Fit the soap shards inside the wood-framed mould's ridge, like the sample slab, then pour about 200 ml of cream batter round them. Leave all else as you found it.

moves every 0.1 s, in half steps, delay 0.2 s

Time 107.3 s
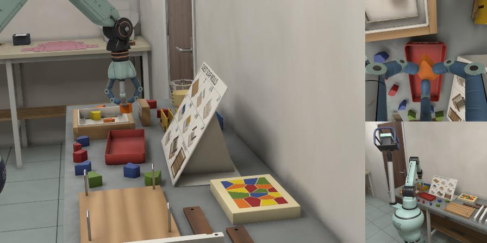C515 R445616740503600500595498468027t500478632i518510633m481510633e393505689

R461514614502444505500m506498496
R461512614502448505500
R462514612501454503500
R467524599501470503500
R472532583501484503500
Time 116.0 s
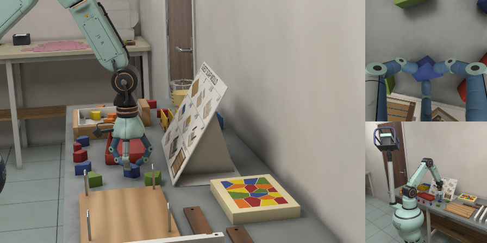C515 R458641649500600500509500600030t500475633i518510633m479512633e410506649

Rt500504498m505496497
hold
Ri497499499
R500496500
R500492500
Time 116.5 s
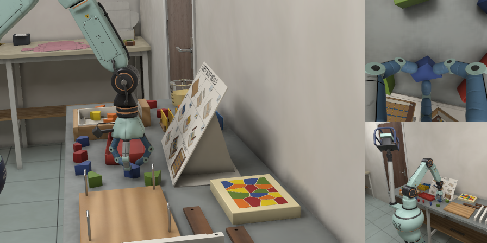C515 R458641649500600500509500600030t500475633i519510632m480512633e410506648

R500486500
R500480500
R500472500t500504498i497498498m505495497
R500468500m505494497
R500468500
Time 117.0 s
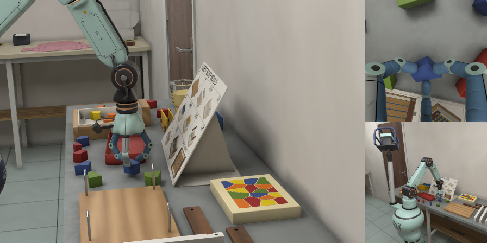C515 R458636649500600500509500600030t500475633i518510632m479512633e408503648

R500472500
R500484500
Rt500505498i498498499
Rm506494496
hold
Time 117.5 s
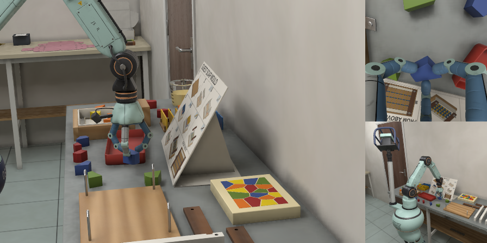C515 R457630649500600500509500600030t500475633i518510632m479512633e404500648

R500496500
R501484503500502500500
R499468508500504500500
R496448524500506500500m506493495
R490436545499508502500
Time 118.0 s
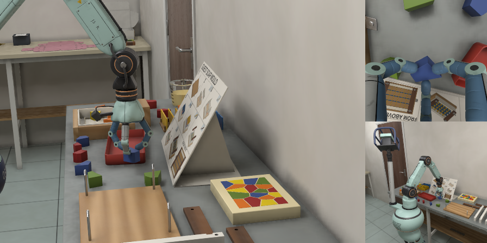C515 R458628649500600500510500600030t500475633i518509632m479512633e404499648

R484442569499512502500
R480460586500514500500
R478478603500516500500
R476488615500520500500
R474496620500522500500
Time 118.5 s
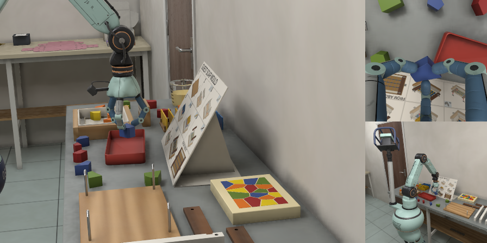C515 R453614669500600499522501598030t500475633i518509632m479511633e393492657

R471502621502524501500
R471506621502524501500
R472506620500524500500
R471508621500526500500t500505497i498500500m507494496
R472506620502526501500
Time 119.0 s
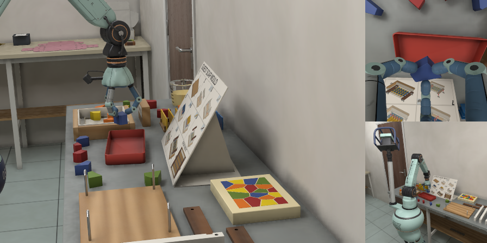C515 R445614703500600498543502590030t500475633i518509632m479511633e391494671

R473506622502528501500
R473506622502528501500
R471506621502526501500
R471506621501526498500
R471506621501526498500
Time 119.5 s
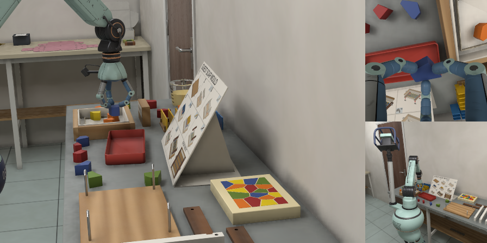C515 R437616736499600499564502576030t500475633i518509633m479512633e390501688

R473506618502524501500
R474508620502522501500
R474508620500522500500
R471508621501520498500
R473512618503518499500
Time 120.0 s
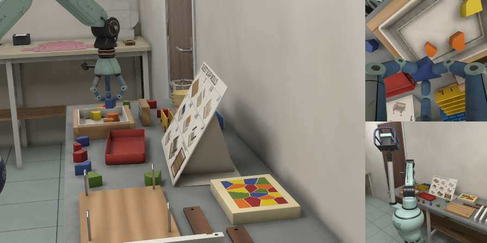C515 R429617769499600498580502560030t500475633i518509633m479512633e388515706

R475522604502516501500
R480534586502512501500
R487538553503508499500
R496532522
R500518506
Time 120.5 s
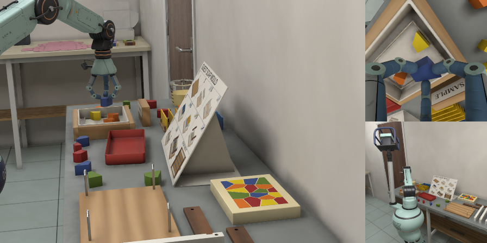C515 R423623794499600498587502549030t500475633i518509633m479512633e386534720

hold
R500500500500500500500
hold
hold
R503502499506500500500
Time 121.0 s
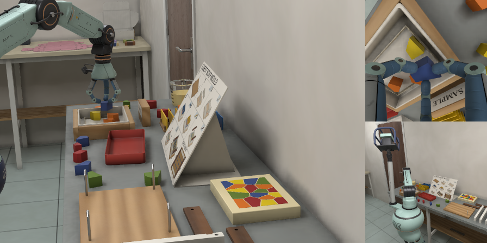C515 R423627795499600499588501548030t500475633i518509633m479512633e385539722

R503506497511498500500
R501510498
R498514499503500499500
R498518499
R499518496
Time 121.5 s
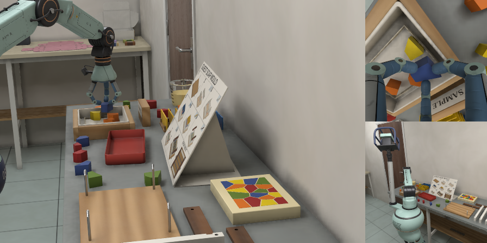C515 R423629795500600504587498549030t500475633i518509633m479512633e386536721

R499516496
R498514495
R497512497
R499508497
R500508500
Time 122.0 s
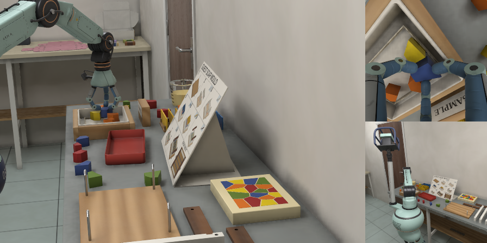C515 R422633794500600504587498549030t500475633i518509633m479512633e386537721

R501508503
R501506503
R500504500t500504498i499500500m505495497
R500502500t500501499i499500500m502498499
Rt500499500i501501500m499501500
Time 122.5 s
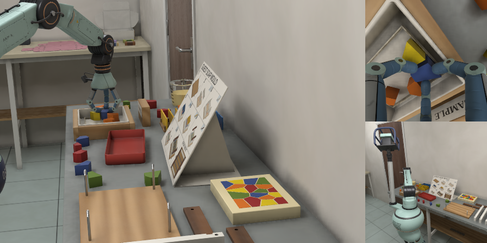C515 R423635794500600504587498549030t500475633i518509633m479512633e386538722

Rt500496500i503502500m497502500
Ri504502500
hold
hold
Rt500501500i502501500
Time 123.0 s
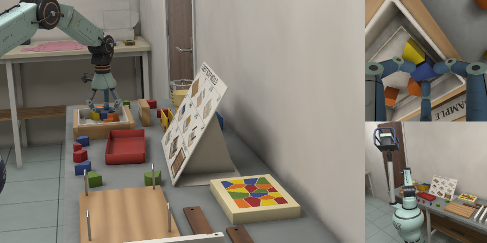C515 R423635794500600504587498549036t500472633i521511633m476513634e386538722

R500498500i502501500
R500494500
R500488500i501501500
R500478500m501500499
R500470500
R500466500
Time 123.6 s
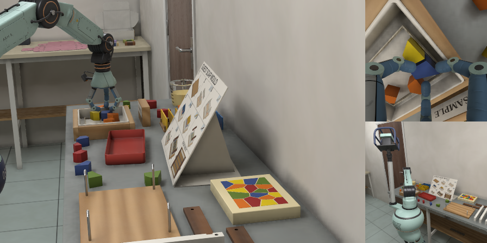C515 R423632794500600504587498549038t500473633i523513633m476513633e386536721

R500468500
R500480500
hold
hold
hold
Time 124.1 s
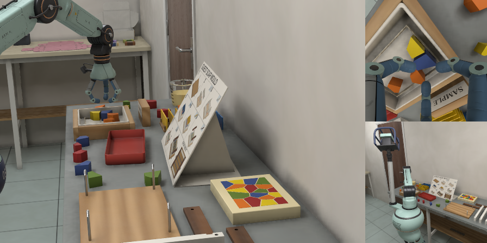C515 R423626794500600504587498549038t500473633i523513633m477513633e385533720

R502498488500498500500t500502499i498499499m502499499
R506496470500494500500t500504498i495497498m505497498
R515496446500488500500t500501499i498499499m501499499
R520498422498484499500t500503499i496498498m503498498
R523498406498476499500t500500501i499500500m501500500
R526500392498470499500t500502499i497499499m503498499
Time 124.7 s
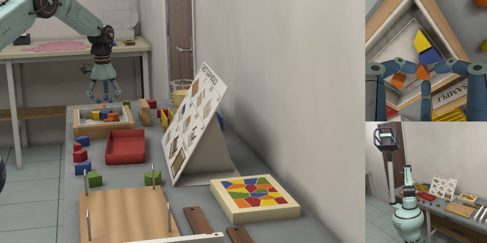C515 R425626786500600504584498554032t500475632i520511632m479512631e387524714

R527500389498466499500t500499501i501501502m498501502
R528498387496462501500t500500501m499501502
R526498386496460501500i502501501
R527498389498460499500
R528498387498460499500
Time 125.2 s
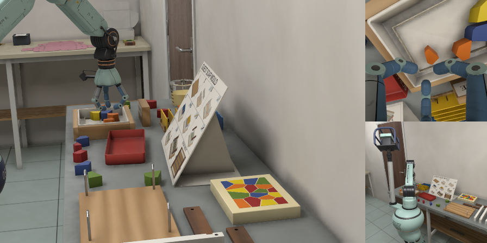C515 R432625756500600502563498578031t500476633i520511633m480512632e391510698

R528500387496462501500
R527500389496464501500
R526500392498466499500
R523500400498472499500
R520498414498480499500
